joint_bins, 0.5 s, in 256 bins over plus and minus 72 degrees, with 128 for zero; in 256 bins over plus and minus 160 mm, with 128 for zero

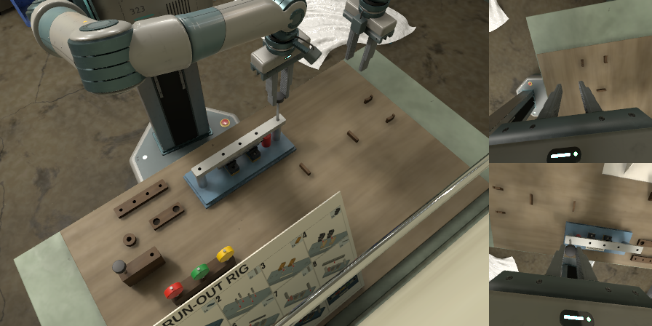R joints 117 -6 -97 99 -65 77 -89, 425 172 217, 0 0 -100, 16 -99 0, 27. L joints 87 85 -71 132 100 -102 -34, 384 445 168, 0 0 -100, 99 15 0, 43. Torso joints 633. Base. Camera 959 -162 977, -46 20 -87, 45 89 -4

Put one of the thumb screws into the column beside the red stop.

127 128 127 129 126 127 129 35 128 128 128 128 128 128 128 85 128 128 128 128
